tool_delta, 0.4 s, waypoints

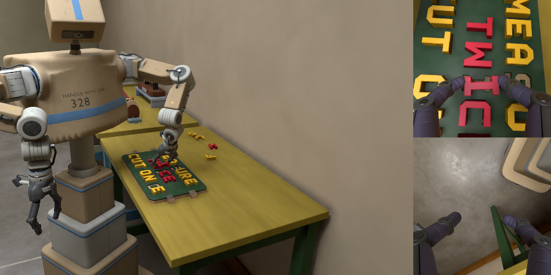R -434 600 814, 0 100 0, 21 0 98, 59, tips 0 -38 146, 0 37 146. L -166 660 1377, -24 84 49, 85 -7 53, 44, tips 0 30 146, 0 -31 146. Base. Camera 701, 2 36 93, 100 -5 0

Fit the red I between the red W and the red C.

R500500500500500500501t500500500i500501500 L497489512501503510485t500486496i500521494
